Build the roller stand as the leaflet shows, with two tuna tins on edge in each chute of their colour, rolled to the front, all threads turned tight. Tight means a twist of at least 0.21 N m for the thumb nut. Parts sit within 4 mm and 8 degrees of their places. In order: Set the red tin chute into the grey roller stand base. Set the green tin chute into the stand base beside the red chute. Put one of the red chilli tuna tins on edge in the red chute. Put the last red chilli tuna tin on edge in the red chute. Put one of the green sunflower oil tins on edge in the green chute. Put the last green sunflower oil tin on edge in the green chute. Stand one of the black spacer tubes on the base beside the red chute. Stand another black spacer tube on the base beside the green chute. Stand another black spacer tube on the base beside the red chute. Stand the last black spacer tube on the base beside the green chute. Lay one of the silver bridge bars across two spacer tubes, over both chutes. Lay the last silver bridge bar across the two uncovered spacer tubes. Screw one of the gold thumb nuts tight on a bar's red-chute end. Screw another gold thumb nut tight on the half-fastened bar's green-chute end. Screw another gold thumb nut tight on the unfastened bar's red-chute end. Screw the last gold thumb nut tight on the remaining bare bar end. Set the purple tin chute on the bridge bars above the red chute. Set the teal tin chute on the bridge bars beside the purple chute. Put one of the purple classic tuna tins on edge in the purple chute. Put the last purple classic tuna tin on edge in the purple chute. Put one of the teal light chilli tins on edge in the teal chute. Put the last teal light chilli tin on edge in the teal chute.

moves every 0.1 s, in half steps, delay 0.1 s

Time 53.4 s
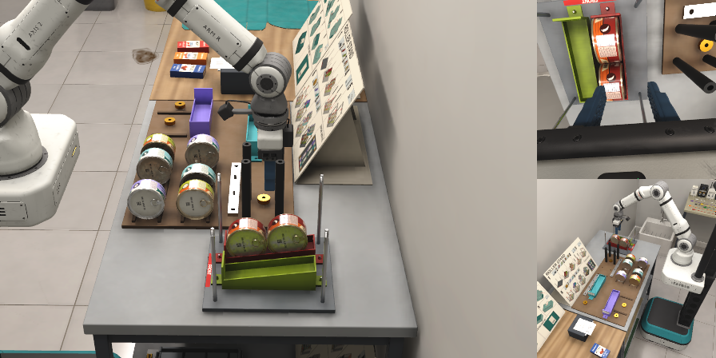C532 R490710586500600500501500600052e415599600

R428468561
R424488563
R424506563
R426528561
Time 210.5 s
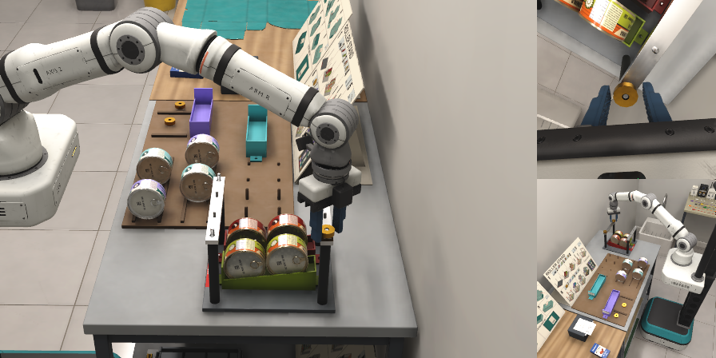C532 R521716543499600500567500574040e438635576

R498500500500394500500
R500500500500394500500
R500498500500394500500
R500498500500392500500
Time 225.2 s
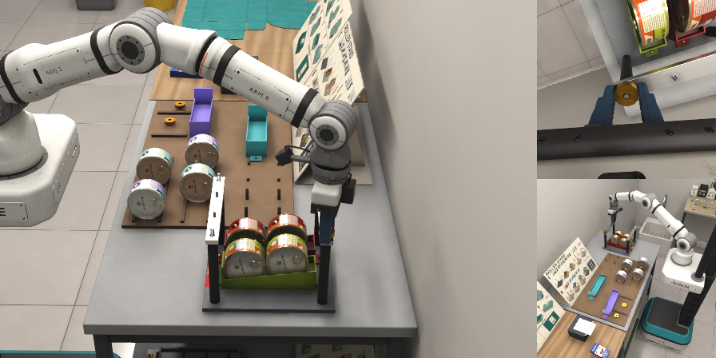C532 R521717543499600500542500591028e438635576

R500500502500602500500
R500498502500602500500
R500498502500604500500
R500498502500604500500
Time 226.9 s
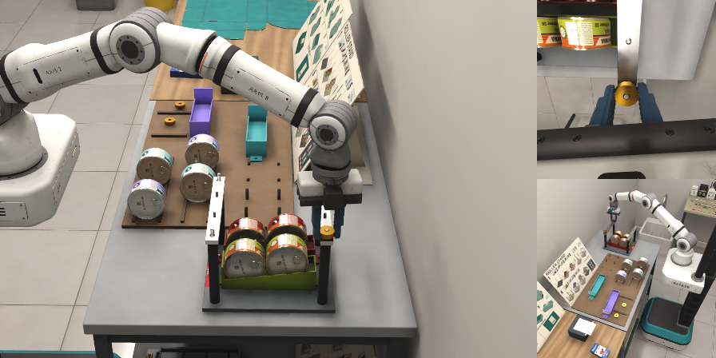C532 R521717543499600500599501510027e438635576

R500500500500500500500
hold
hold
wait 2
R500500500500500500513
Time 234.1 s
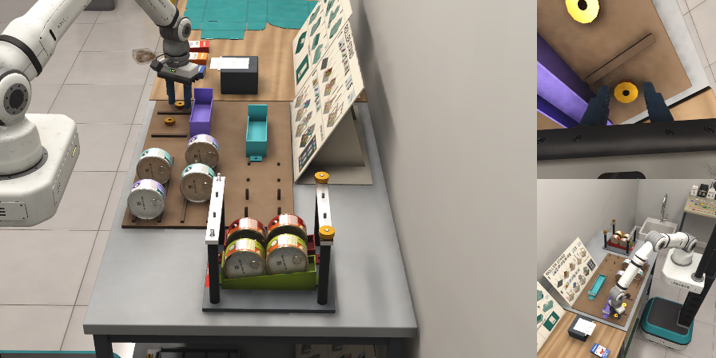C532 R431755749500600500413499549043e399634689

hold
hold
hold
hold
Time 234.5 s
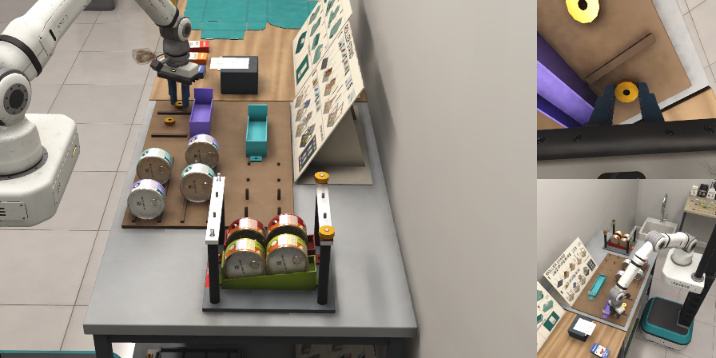C532 R431755749499600500413499549029e399634689

R500500500500500500493
R500500500500500500504
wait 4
R500476496
R501452490500498500500
R507444463500490500500
R515454433500482500500
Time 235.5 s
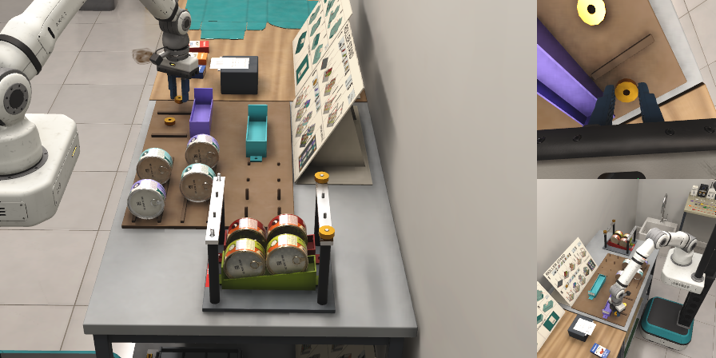C532 R432748745500600500411500546029e398627685

R522464412500478500500
R521470402498474500500
R521472398498472500500
R523472398500472500500
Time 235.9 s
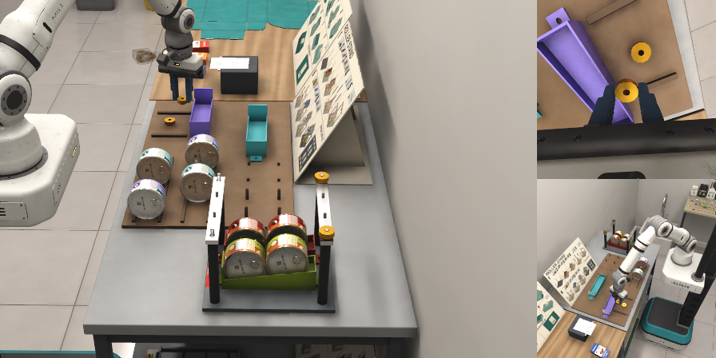C532 R437741725499600500404499528029e400614673

R523472398500474500500
R523472398498474500500
R523472398498472500500
R523472398498472500500
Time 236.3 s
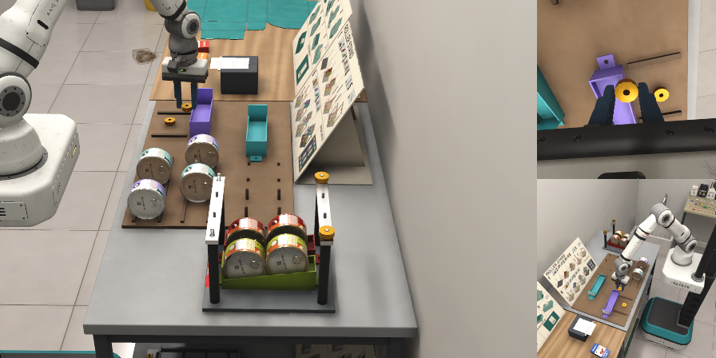C532 R442735703499600501400499508029e402605660

R523472398500474498500
R523472398500474498500
R523472398498472500500
R523472398498472500500
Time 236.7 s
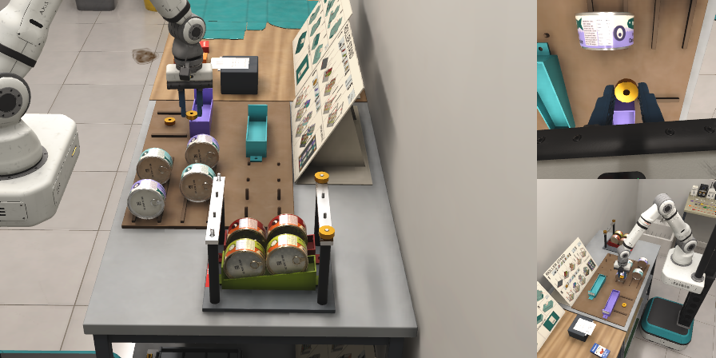C532 R448728678500600501401500485029e402597646

R523474400498472500500
R523472398498474500500
R523472398500474500500
R523472398500472500500
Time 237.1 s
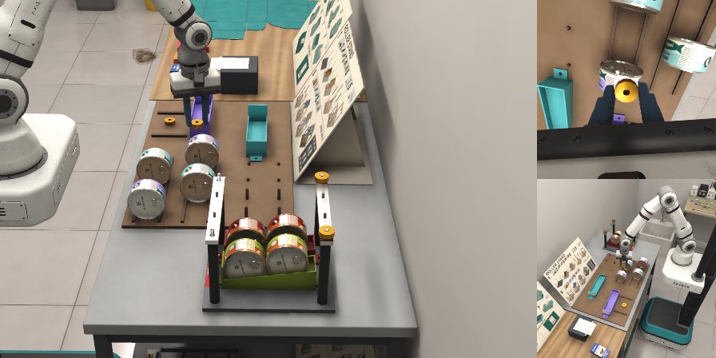C532 R452723659499600501405500468029e401592633

R523472398498472500500
R523472398498472500500
R523474398498472500500
R523474398500474498500
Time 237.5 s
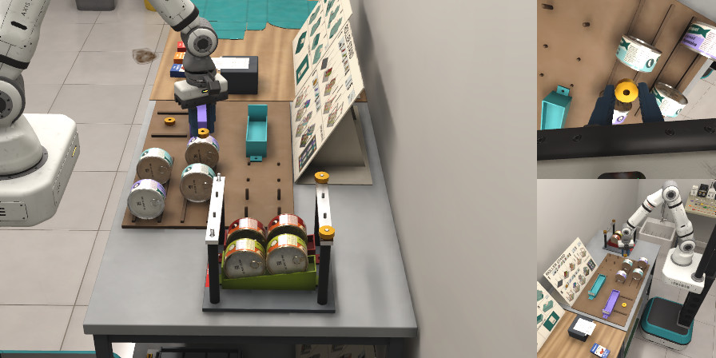C532 R457717636499600501414499448029e399589622

R523472398500474498500
R523472398498472500500
R525472398498472500500
R525472398498472500500
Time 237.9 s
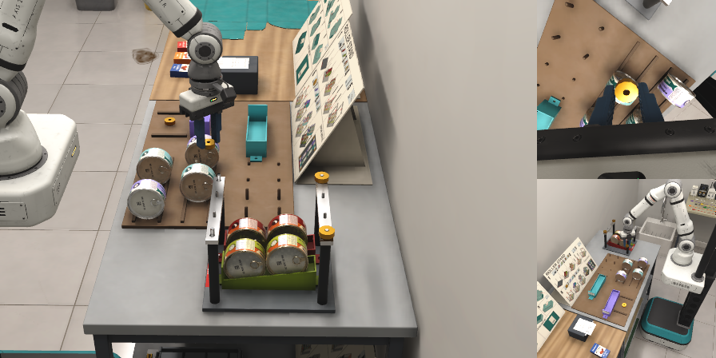C532 R462711614499600501427500432029e397587612

R523472400498474500500
R521474404498474500500
R519486422500478500500
R512498443500486500500
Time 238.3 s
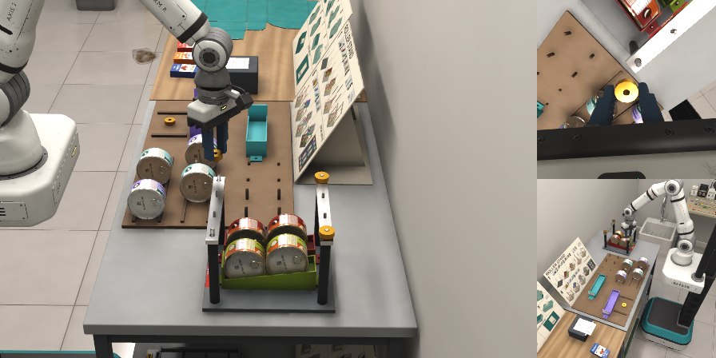C532 R467706594499600501441500419029e398588604

R506510472498492500500
R501516492
R500514500500500498500
R500508500
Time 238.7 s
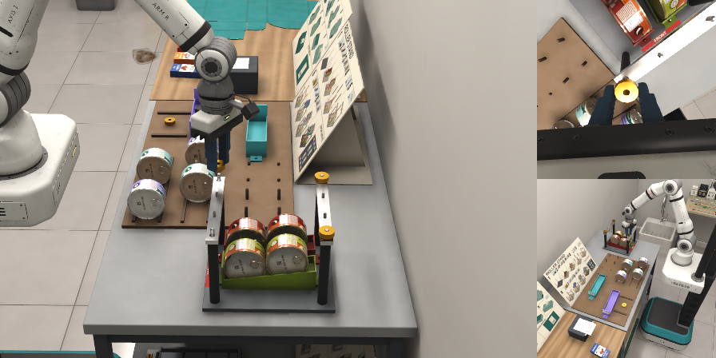C532 R468709591500600500444500417029e400589603

R500504500
hold
hold
hold
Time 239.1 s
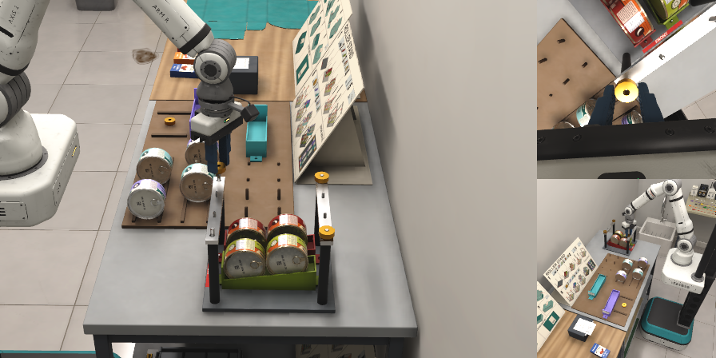C532 R468710591500600500444500417029e400589602

hold
R500500502
R500502502
R498506502
R498508500
R500510500
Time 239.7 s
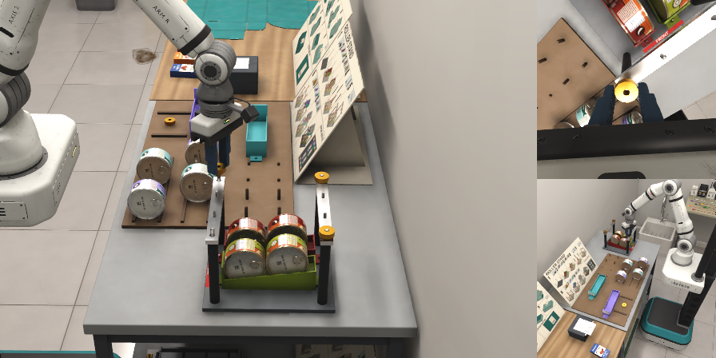C532 R468711591500600500444500417029e401590603

R500510500
R500510500
R500510500
R500510500
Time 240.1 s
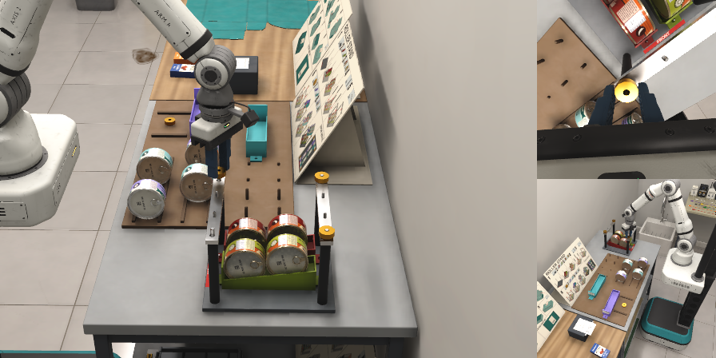C532 R468713591500600500443500417029e402591602

R500508500
R500500500
hold
hold
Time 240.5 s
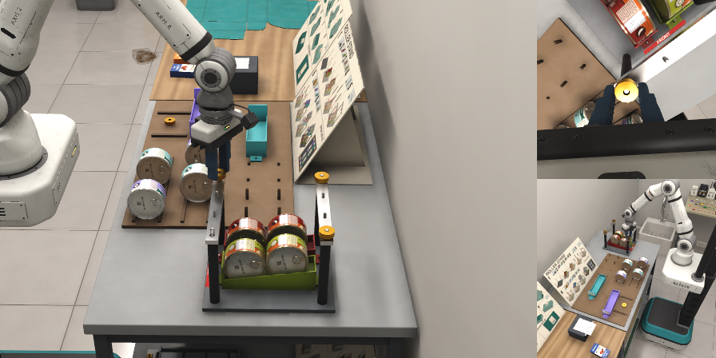C532 R468714591500600500443500417029e403591602

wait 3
R500500502500544500500
R500500502500588502500
R500500500500604502500
R502500500500606500500
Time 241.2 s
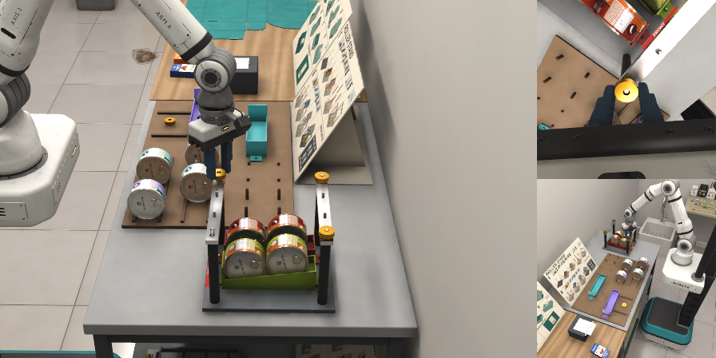C532 R468714591499600500415500447029e403591602

R502500500500606500500
R502500500500606500500
R502500500500606500500
R502500500500604500500
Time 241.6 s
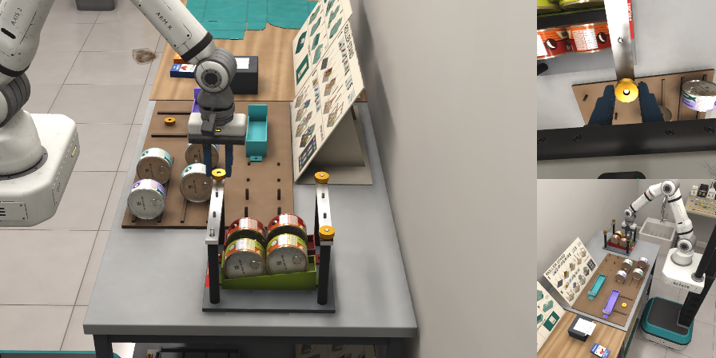C532 R468714591500600501403499524029e403591602

R502500498500604500500
R500500498500606500500
R500500498500606500500
R500500498500606500500
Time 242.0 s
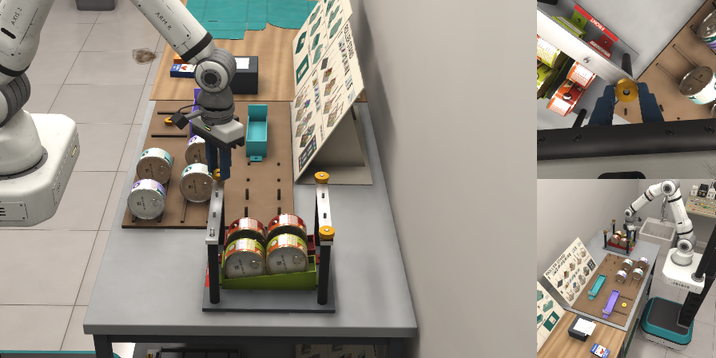C532 R468714591500600501449499586029e403591602

R500500498500606500500
R500500498500606500500
R500500498500606500500
R500500498500604500500
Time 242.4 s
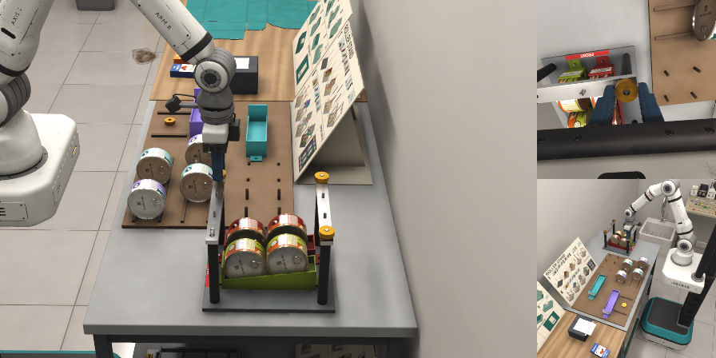C532 R468714591500600500525500597029e403591602

R498500498500604500500
R498500498500606500500
R498500498500606500500
R498500498500606500500
